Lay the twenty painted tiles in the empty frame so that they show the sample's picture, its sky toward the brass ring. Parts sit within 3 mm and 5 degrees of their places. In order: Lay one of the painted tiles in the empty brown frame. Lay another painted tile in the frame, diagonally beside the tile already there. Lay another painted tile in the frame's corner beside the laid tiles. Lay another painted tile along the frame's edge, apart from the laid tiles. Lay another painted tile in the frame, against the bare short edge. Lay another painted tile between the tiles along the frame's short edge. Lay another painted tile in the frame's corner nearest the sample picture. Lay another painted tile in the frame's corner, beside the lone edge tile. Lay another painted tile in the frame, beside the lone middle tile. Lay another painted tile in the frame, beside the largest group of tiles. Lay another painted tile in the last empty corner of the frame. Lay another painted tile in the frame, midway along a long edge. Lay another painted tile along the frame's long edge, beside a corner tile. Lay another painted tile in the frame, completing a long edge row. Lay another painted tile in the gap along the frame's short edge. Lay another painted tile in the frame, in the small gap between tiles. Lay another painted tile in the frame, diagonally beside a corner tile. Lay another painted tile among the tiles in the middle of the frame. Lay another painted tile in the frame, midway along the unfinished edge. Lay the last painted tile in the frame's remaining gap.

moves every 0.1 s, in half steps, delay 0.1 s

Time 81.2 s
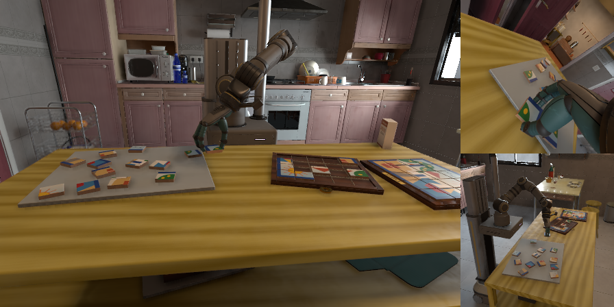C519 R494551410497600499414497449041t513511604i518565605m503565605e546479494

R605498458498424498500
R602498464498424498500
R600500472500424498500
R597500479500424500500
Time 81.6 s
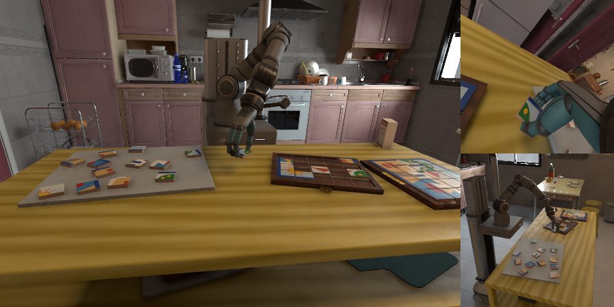C519 R513551403498600497448497415041t513511604i518565605m503565605e539471498

R591500487500424500500t499505500i500497500
R590500491500424498500
R588500495500422498500
R586500497500422498500
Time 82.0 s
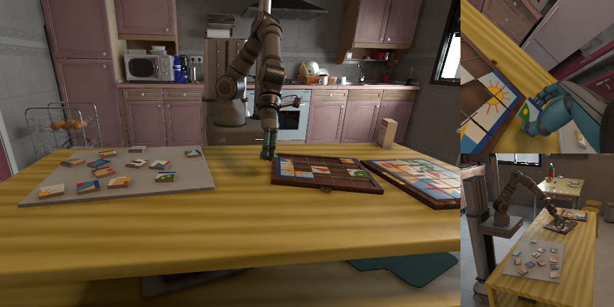C519 R533551402499600497500497400041t512511605i518565606m503565605e527464496

R586498495500424498500
R587496489500424498500
R591496483500424498500
R592498475500422496500
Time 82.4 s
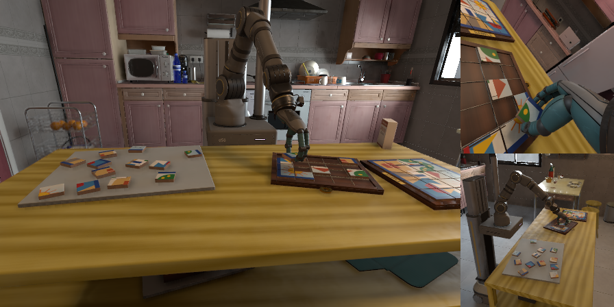C519 R547551400500600496541496409041t512511605i518565606m503565605e514463488

R594498469500422496500
R594500465500422494500
R597504462502424496500
R595510461502424496500
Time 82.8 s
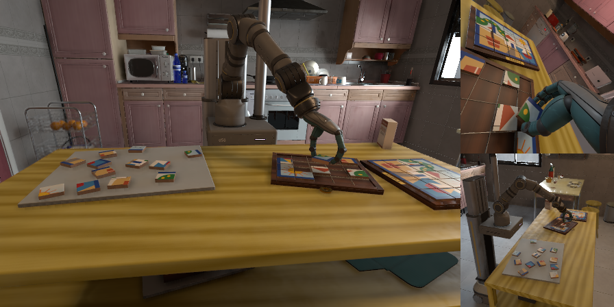C519 R565551395503600496579495439041t512511605i518565606m503565605e509473474

R589520463502430498500
R576528468500438498500
R556528476500454498500
R537522483500468498500
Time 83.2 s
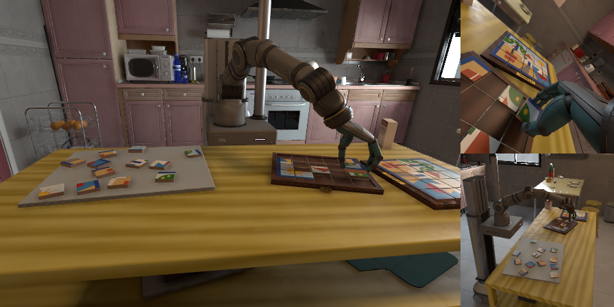C519 R580555389505600499597495475041t512511605i518565606m503565605e516494461

R519516490500484498500
R508514495
hold
hold
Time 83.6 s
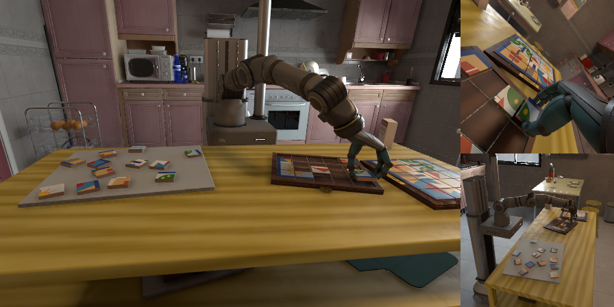C519 R583558388505600499598495482041t512511605i518565606m503565605e520502459

R498498500
hold
hold
R496502498500500498500
R496508498502500496500
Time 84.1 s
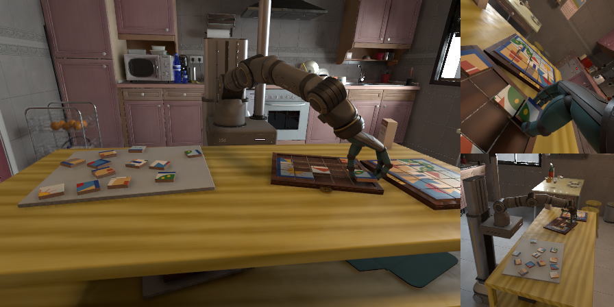C519 R583558388506600499598494482041t512511605i518565606m503565605e519502459

R496512498502500496500
R498512500
hold
hold
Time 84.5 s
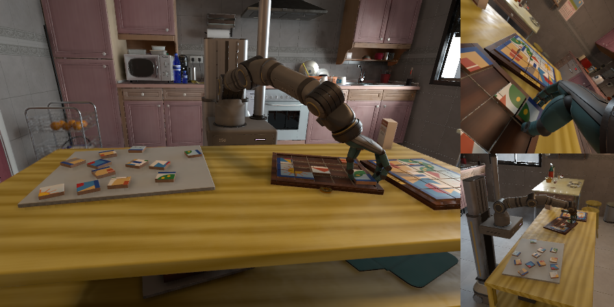C519 R583560387507600500598493482041t512511605i518565606m503565605e519503459

hold
R498500500500500498500t501504500i500498500
R498502500t500501500i500499500m500499500
Rt500499500i500501500m500501500
Rt500499500m500502500
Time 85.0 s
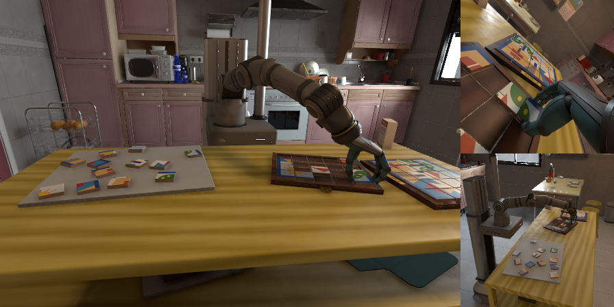C519 R583561387508600500598492482042t512511605i518565606m503565606e518503458

R498496500t500498500i500502500m500503500
R498492500t500497500i500503500m500503500
R498480500t500497500i500505500m500504500
R496468500
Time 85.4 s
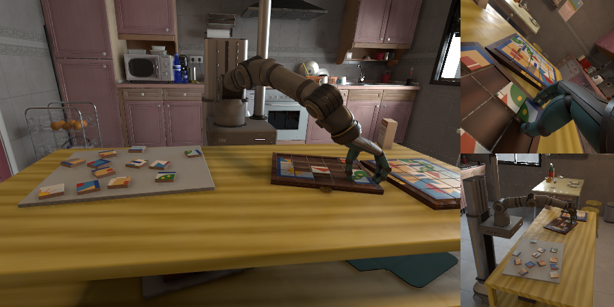C519 R583560387508600500598492482047t512508605i518568606m503568606e518503459

R480460500500508500500
R458460497500518500500t501500500
R424466498502532502500e454412528
R394472498502544504500
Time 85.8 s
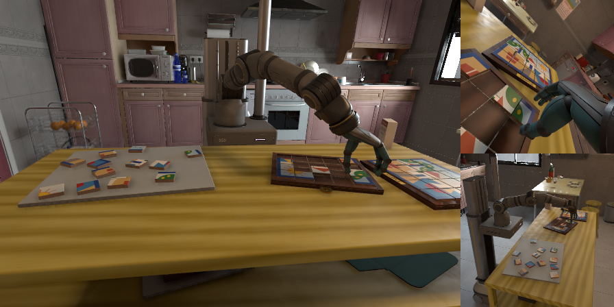C519 R576553387508600499596492473051t513507605i518571606m503571606e513493461

R369482498502554506500
R359492497500560506500
R355498497502562506500
R357502497502560506500
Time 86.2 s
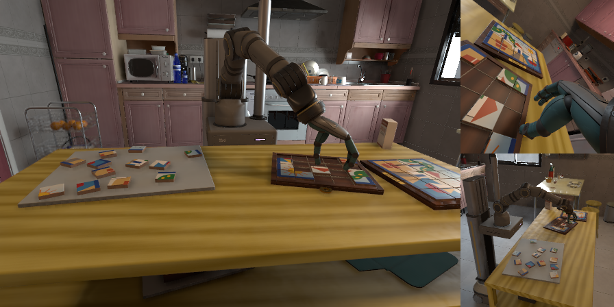C519 R552551386504600498580495440051t513507605i518571606m503571606e504477470

R369510496504554506500
R387518497504548504500
R418522498502536502500
R444520498500524502500
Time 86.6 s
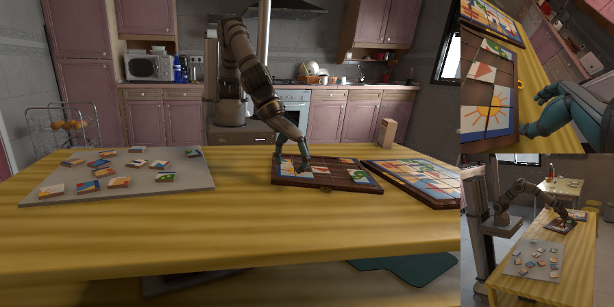C519 R532553385502600499560498420051t513507605i518571606m503571606e500472474

R470514500500512502500
hold
hold
hold
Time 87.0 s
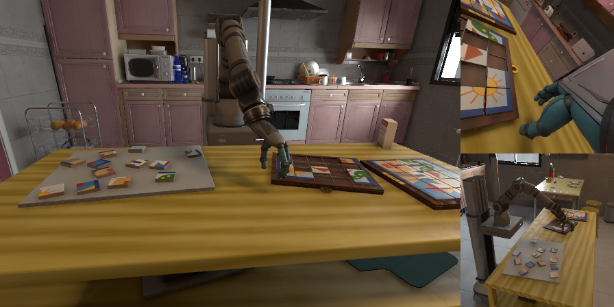C519 R527555385501600499553499415051t513507605i518571606m503571606e499472475

hold
hold
B500498500
B500492500
B500483500
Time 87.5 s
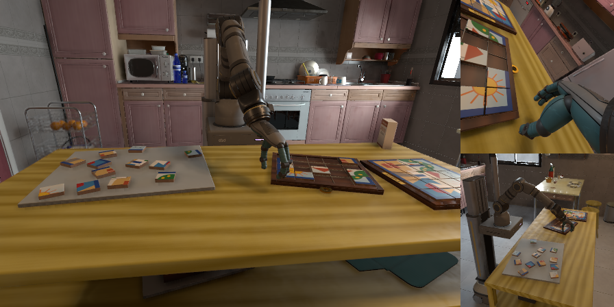C519 R526555385501600499553499415051t513507605i518571606m503571606e498472474

B500474500
B501466500
B501458500
B501450499
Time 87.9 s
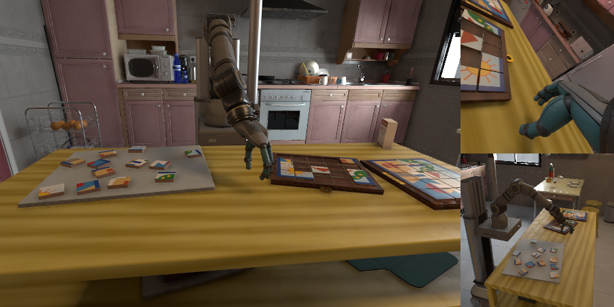C519 R510555383501600499553499415051t513507605i518571606m503571606e485472472

B500444499
B500439500
B501434500
B501430500
